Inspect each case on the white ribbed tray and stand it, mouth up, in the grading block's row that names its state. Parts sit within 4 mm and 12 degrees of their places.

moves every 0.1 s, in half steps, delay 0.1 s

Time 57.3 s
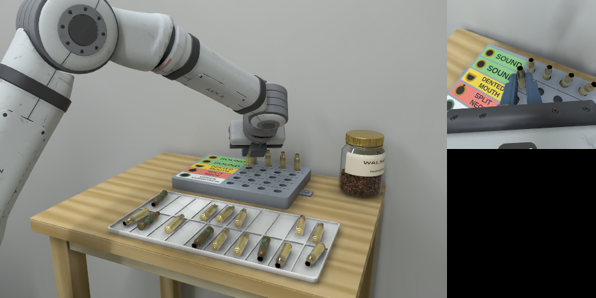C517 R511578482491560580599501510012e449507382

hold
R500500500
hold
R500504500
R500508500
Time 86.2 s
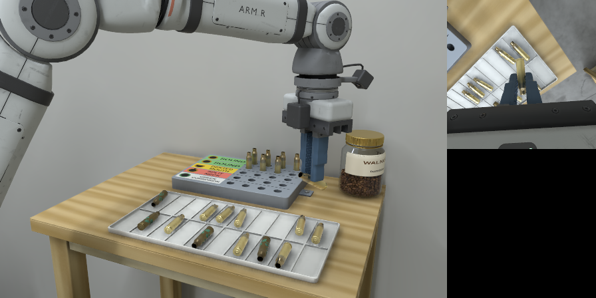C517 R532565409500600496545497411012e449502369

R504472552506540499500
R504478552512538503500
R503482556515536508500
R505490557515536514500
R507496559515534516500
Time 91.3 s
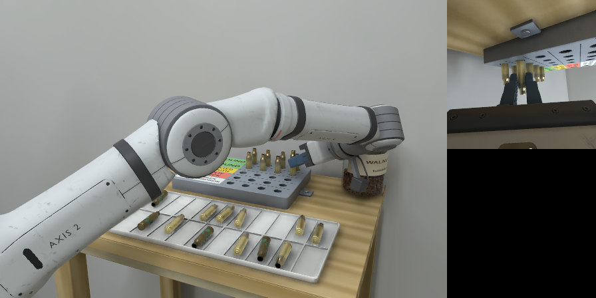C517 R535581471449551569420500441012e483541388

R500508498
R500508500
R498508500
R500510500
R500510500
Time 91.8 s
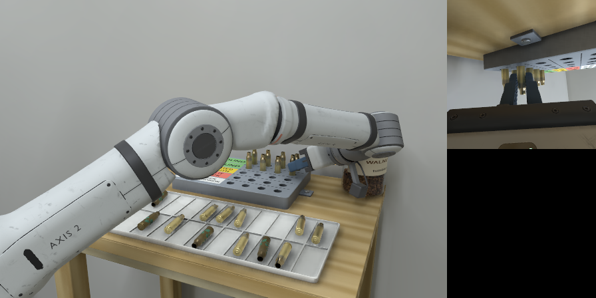C517 R535583471448550570420499441012e484542388

R500508500
R498504500500500500510
R500502500500500500507
R500500500
hold
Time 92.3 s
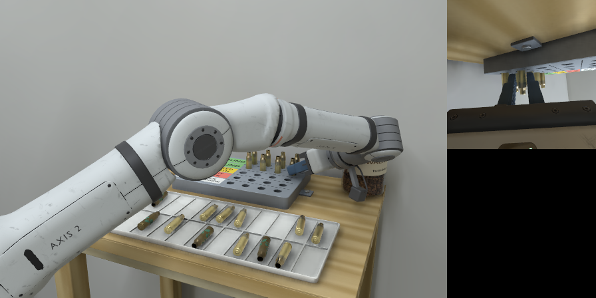C517 R535585471448550570420499441020e484542388

hold
hold
hold
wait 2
R503494495499500498500
R505488489
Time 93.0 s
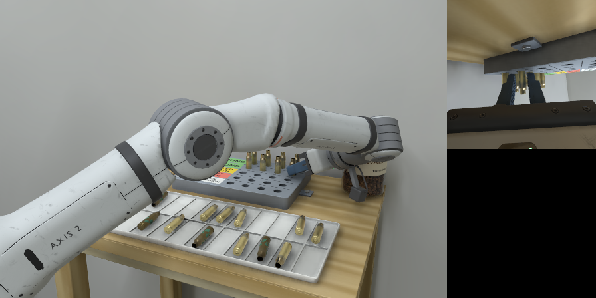C517 R535585471448550569420499441019e484542388

R504482482499498498500
R502484482499496498500
R499482477497492495500
R496480474496488493500
R491480469492484490500
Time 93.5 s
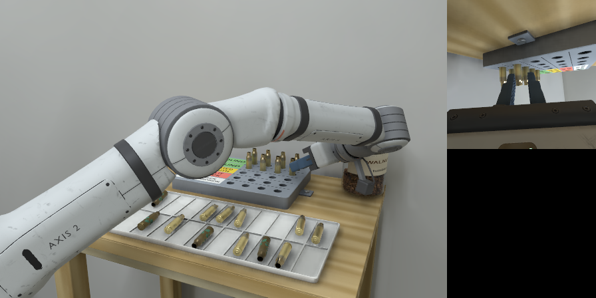C517 R536580466447553566422501437019e484541386

R485486470491480487500
R480488471490474483500
R478488470488470481500
R478490470486468480500
R476492472489468479500
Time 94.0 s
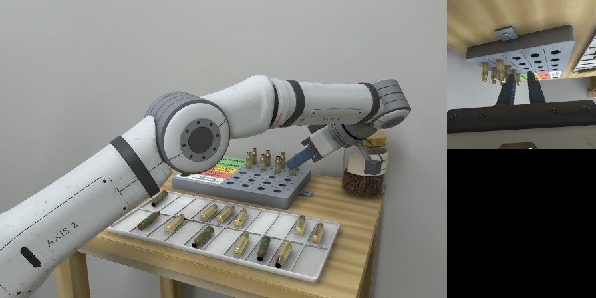C517 R532577458443566549437504422019e483540387

R473494473491468479500
R472494473491468479500
R473498473492466480500
R473498475492466480500
R471498475494466482500
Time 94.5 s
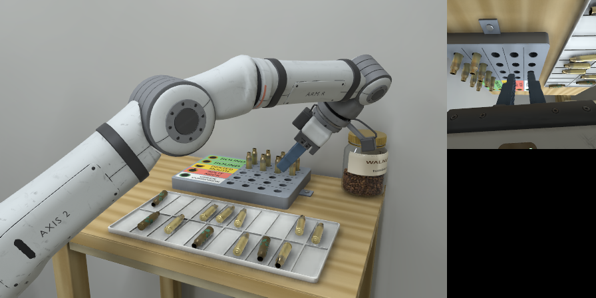C517 R525576451445579527464507407019e478534389

R472498473494466482500
R471500475496466483500
R471500477498464483500
R471502477499464485500
R471502477499464485500
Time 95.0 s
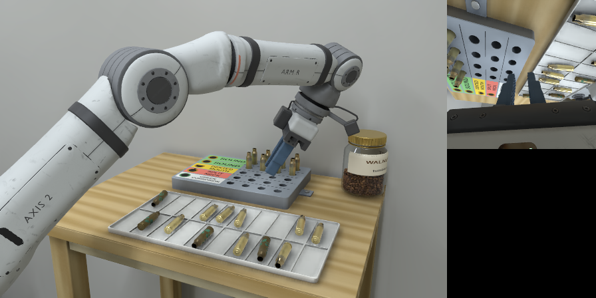C517 R518576445453588509495507400019e469525389

R471502477499464487500
R471502477500462490500
R470506479499460494500
R472506479499462496500
R470506479499462498500
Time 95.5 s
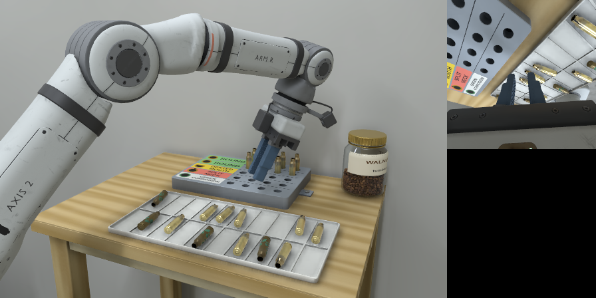C517 R510577439461592494529506404019e460516387

R470508479500462500500
R470510479497462503500
R472510481495462505500
R472512481492462506500
R472514481492462506500
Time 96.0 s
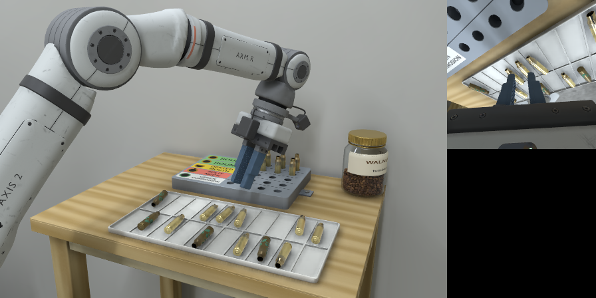C517 R503579434463591479559505419019e454512387

R475518484490462506500
R479518485488464507500
R486518490486464507500
R491516494485466505500
R495512497485470503500
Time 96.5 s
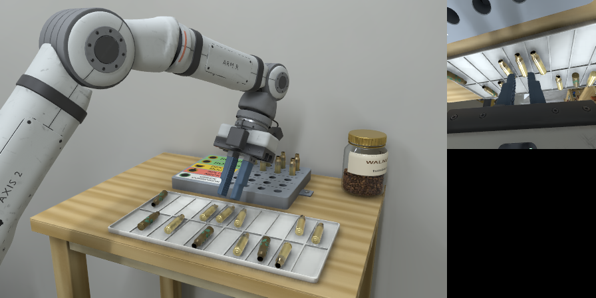C517 R498584430468585459582503443019e451513391

R497508497487474501500
R500504498492484500500
R500502500
hold
hold
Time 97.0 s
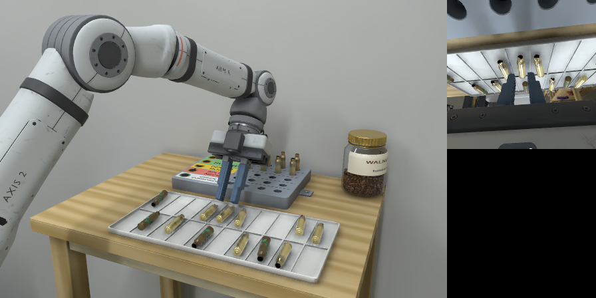C517 R497585430475581448590499455019e450515395

R500508500
R500516498
R500520498
R500518500
R500514500
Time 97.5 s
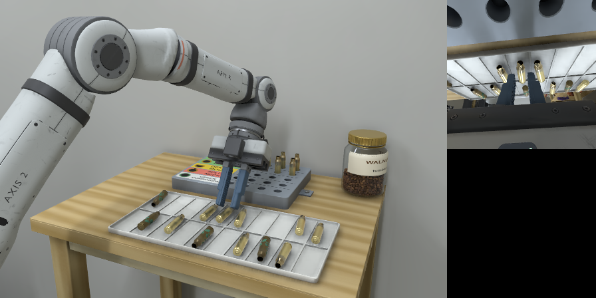C517 R497588430475581448589499455019e451515395

R500508500
hold
R500500500
R500500500500500500490
hold
hold
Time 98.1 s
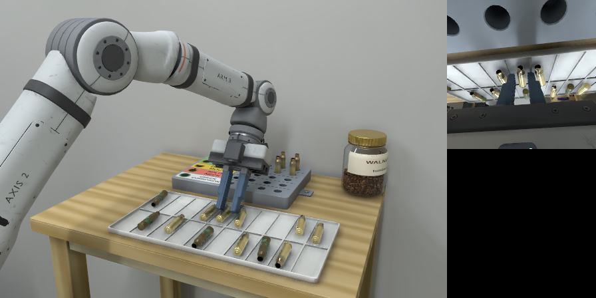C517 R497590430474581448589499455016e451515396

hold
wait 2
R500492500506500499500
R500482502515496497500
R501472504526492496500
R502468509534490494500
